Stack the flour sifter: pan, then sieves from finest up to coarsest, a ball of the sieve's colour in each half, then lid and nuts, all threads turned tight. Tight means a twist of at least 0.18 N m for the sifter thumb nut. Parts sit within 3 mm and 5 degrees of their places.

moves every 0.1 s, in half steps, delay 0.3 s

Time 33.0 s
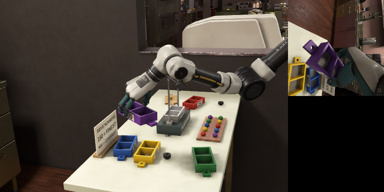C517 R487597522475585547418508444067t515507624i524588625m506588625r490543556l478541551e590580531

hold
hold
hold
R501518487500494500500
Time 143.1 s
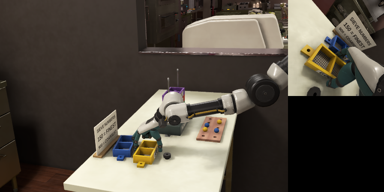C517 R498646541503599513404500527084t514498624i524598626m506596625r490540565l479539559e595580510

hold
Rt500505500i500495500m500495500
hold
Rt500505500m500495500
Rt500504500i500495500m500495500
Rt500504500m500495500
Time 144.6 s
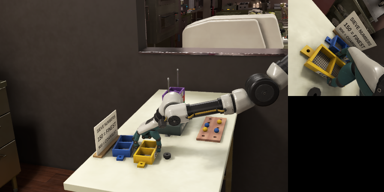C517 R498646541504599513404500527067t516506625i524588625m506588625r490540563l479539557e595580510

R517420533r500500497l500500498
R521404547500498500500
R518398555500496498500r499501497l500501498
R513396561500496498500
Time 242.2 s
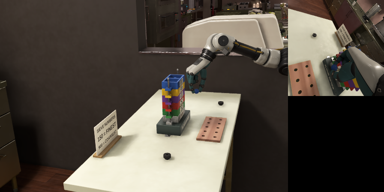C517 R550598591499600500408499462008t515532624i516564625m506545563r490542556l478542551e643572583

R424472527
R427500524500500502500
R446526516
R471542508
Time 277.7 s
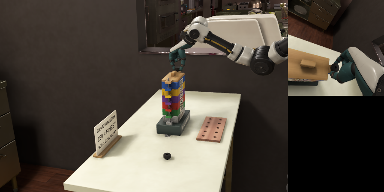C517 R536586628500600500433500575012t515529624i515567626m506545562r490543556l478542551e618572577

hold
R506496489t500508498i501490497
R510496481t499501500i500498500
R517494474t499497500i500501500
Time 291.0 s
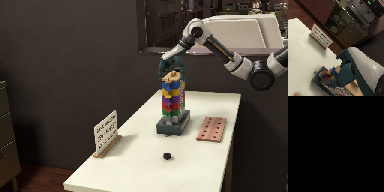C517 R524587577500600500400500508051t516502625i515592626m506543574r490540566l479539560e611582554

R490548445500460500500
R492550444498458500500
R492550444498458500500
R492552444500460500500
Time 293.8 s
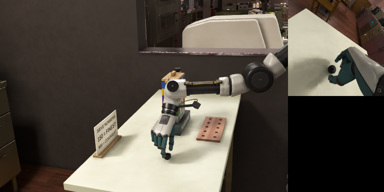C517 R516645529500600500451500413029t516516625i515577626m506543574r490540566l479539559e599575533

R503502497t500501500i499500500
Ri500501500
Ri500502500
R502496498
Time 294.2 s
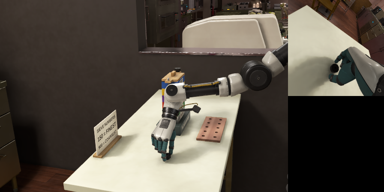C517 R516648529500600500451500413023t516520624i515572626m506544574r490540566l479539560e598574534

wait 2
Rt500505500i500494500
hold
Rt500505500i500494500
Rt499505500i500494500
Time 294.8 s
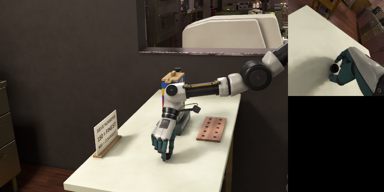C517 R516648529500600500451500413024t516520624i515574626m506543574r490540566l478539560e598574534

Rt499504500i500494500
Rt499500500i500498500
Rt501505498i501494498r500500499l500500499
Rt501511497i501489497m500500497r500500497l501500497
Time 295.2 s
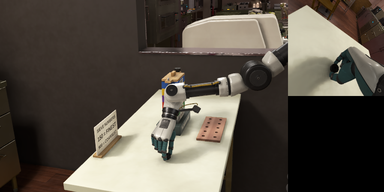C517 R516648529500600500451500413015t515525625i515567626m506543574r490540566l478539560e598574534

Rt502516496i502486496
Rm500500497r500500497l501501497
R502488500i502486496m500500497r500500497l501501497
R502476500t501512497i501488496m500500497
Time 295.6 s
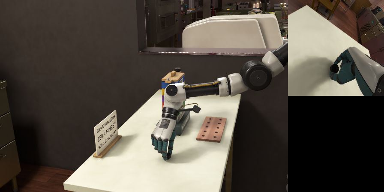C517 R516648529500600500451500413014t515526624i515565625m507543573r490540564l479539558e598574534

R503458512t501508498i501493498m500500497r500500497l500500498
R505440532t501506499i501494499m500500497r500500497l500500498
R508422554500502500500m500500497r500501498
R510414563500506500500t501507499i501492498l500501499
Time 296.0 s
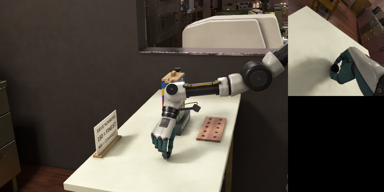C517 R516645529500600500451500413013t515526624i515565625m507544569r490540561l479540555e599576534

R510408565500514500500t501509498i501491497m500501498r499501499l500501499
R509404561500522500500t501511498i501490497m500501498r499501498
R511400557500526500500t501512497i501489497m500501498l500501499
R509396551500528500500t501514497i502488497r500501499l500501499
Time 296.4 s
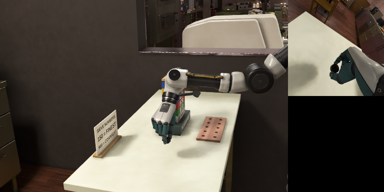C517 R517630540500600500449500414014t516526624i516565626m507544566r490541558l479540553e603578541

R509396549500528498500t501515496i502486496m500500499r500501499
R509394549500526498500
R509394551500522500500t500510498i501490498r500501499l500500499
R510398555500520500500t500506499i501494499
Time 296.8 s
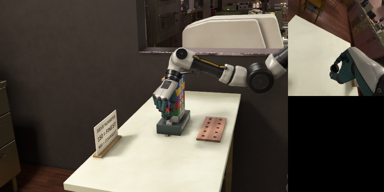C517 R519610552499600500434500425013t516527624i515565625m507545564r490542557l478542552e606579548

R510406563500516500500m500500501r500500501l501500501
R510418576500512500500i501493498l501499501
R509436588500510500500
R509456598
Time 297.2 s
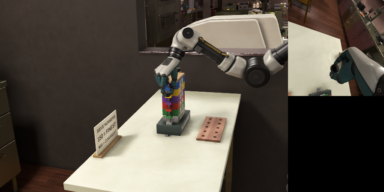C517 R520590563500600500423500436014t516527624i515566626m507545563r490543556l478542551e604574558

R509476588500504500500
R508496564
R505504534
hold
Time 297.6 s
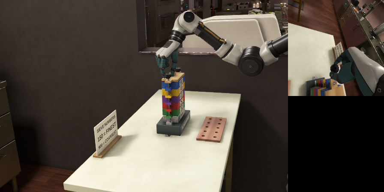C517 R522579582500600500419500441014t516526625i515566625m507545564r490542557l479541552e604565570

R502496500
hold
hold
hold
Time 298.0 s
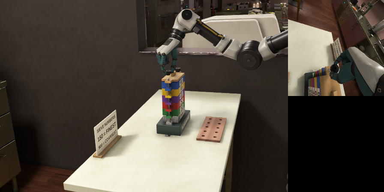C517 R522580589500600500419500441014t516526625i515566625m507545564r490542557l479541552e605563572

hold
R502500498
R502504498
R502508498
R503508497
R503508497
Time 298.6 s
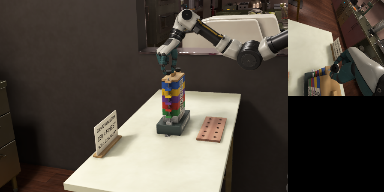C517 R522580589500600500419500441014t516526625i515566625m507545564r490542557l479541552e605563572

R502508498
R502510498
R501510496
R502496498m500500501r500500501l500500501
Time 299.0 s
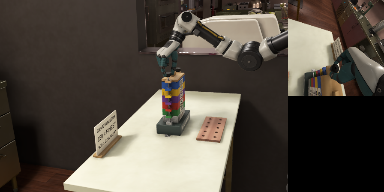C517 R522583589500600500419500441014t516526625i515566625m507545564r490542557l479541552e606564572

Rt502508498i501493498
Rt501508498r500500499l500501500
R503496497m500500499
Rt500508498i501492498
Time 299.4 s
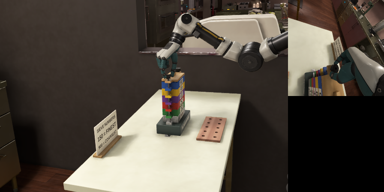C517 R522584589500600500419500441014t516526625i515565625m507545564r490542558l478541552e606564572

hold
Rt499506499i500493499
Rm500500501
Rr500500501l501499500
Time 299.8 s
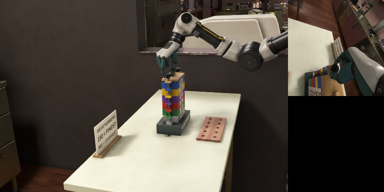C517 R522583589500600500419500441013t516527624i515566625m507545564r490542557l478542552e606565572

R503500497i501493498
R503506497
R504510499
R502510500
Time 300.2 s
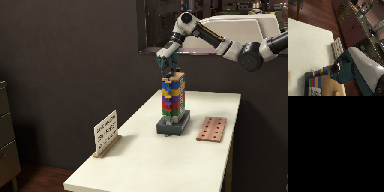C517 R522583589500600500419500441014t515526624i515566626m507544564r490542557l478541552e606565572

R502496498t500507498
R502492500t499508498i501491498r500500499
Rm500500499r500501499l500501499
Ri501490498
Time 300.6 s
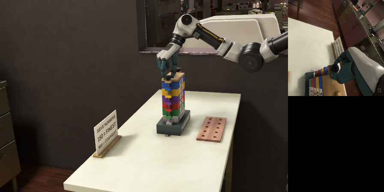C517 R522586588500600500419500441014t516527624i515566625m507545565r490542558l479541552e606565572

Rm500500498r500501499
hold
Rt499508498
R500494502500528500500t499510498i502488497
R500494502500572500500t499512497i502487496
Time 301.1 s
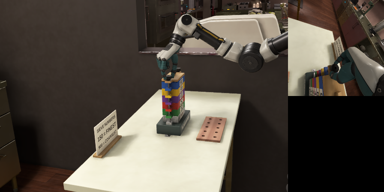C517 R522585588500600500419500441013t516527624i515566626m507545563r490543556l478542551e606565572

R502494500502606500500t499513497i502485496
R502494500502618500500t499514496i502485495
R502494500500618500500
R502494502502618502500
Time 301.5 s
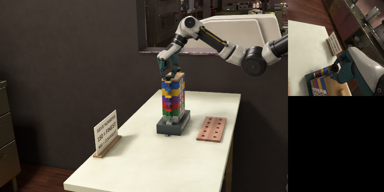C517 R522585588501600500402501478013t516527624i515566626m507545563r490543556l478542551e610572569

R504494499502590502500
R504494499504546499500t499511497i502487497
Rt500509498i502489497
Rt500511497i502487496
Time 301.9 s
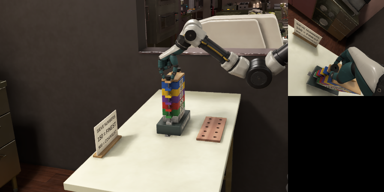C517 R522585588500600499414500551013t516528624i515566625m507545563r490543556l478542551e607579553

Rt500513497i502485496
R506494499t500510498i501489497
R513494495t500503499i500497499
R520494489t500498500i500501500
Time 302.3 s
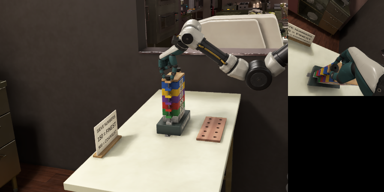C517 R522585588500600500417500556013t516527624i516566625m507545563r490543556l478542551e606578552

R527494484t499495500i500502500
R532494479t499492500i500501499m500500501
R532494477t500482500i501509498m500499505r500498504l500500503
R532496479t500478500i501513498m500499506r500499504l500499504
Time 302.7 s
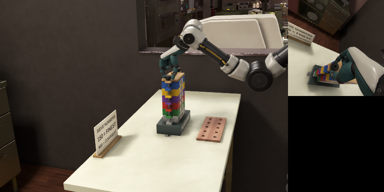C517 R525585587500600501417500556019t516527624i515576627m507545563r490543556l478542551e608580551

R530496489498498500500i501508498m499500507r500497504l501497504
R529494500t499490500i500502500m499500506r500499505l501498504
R529494502500498500500i500495501m500500505r500499505l500500503
R528494496i500491502l500500503
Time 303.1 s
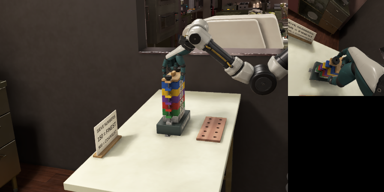C517 R530585585500600500418500557051t516505624i516600623m507544569r490541560l478541555e612583551

R523496485i500489502m500500502
R517496476i501489502r500500501
R507498468i501492502l500500501
R497498466i502494501
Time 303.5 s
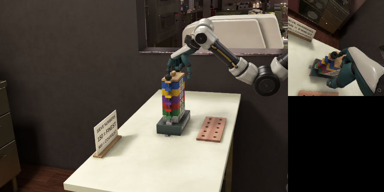C517 R535585585500600500418500557053t515502624i514597624m506543574r490540565l479540558e615585552

R485500469i503497501
R478498476i502501500
R477498487i500503500
R477498497i499505499
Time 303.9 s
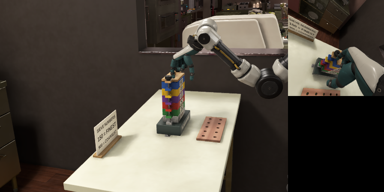C517 R535585580500600500418500557049t515502624i515587626m506543574r490540566l478539559e614586547

R479496509i499506499
R485496518i499507499
R495496526i498508499
R504496530
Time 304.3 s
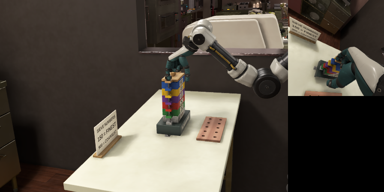C517 R530585578500600500417500556049t515502624i516587626m506544574r490540566l478539559e610584545

R515496531i496507499
R526496527
R532496514i496495501
R533496499i497492501
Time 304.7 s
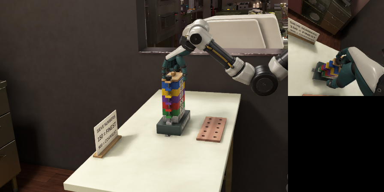C517 R529585583500600500417500555055t515502624i517600624m506544574r490540566l478540559e611583550

R526496486i499491501
R520496479i501491501
R510498473i502493501
R502498471i503495501
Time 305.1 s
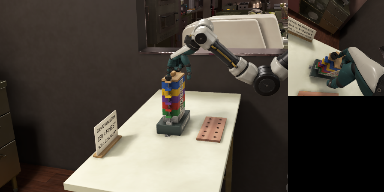C517 R535585585500600500417500556053t515502624i512595624m506544574r490540566l478540559e615585553

R490498472i503498501
R482496473i502501500
R478496482i501503500
R476498493i501504500
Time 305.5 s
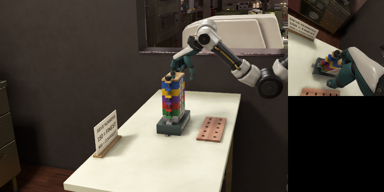C517 R535585580500600500417500556049t515502624i514587626m506544574r490540566l478540559e615586548

R479498505i500505500
R483496514i500506499
R491496523i499506499
R500496529i498507499
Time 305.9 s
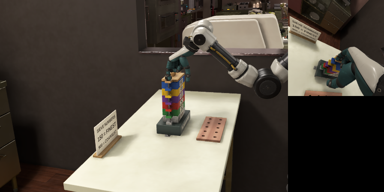C517 R530585578500600500417500556049t515502624i516587626m506544574r490540566l478540559e611585545

R511496532i497507499
R523496530i497503499
R531496518i496497500
R534494505i497493501
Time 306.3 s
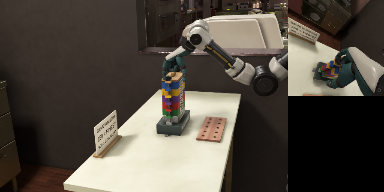C517 R529585583500600500416500555054t515502624i518598625m506544574r490540566l478540559e611583550

R531494491i498491501
R524496480i500490501
R513498475i501491501
R504498471i502494501
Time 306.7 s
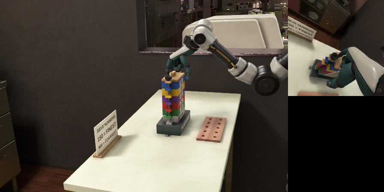C517 R534585586500600500417500556054t515502624i513597624m506544574r490540566l478540559e615585553

R494498471
R486498472i502500501
R479496480i502502500
R477496489i501503500
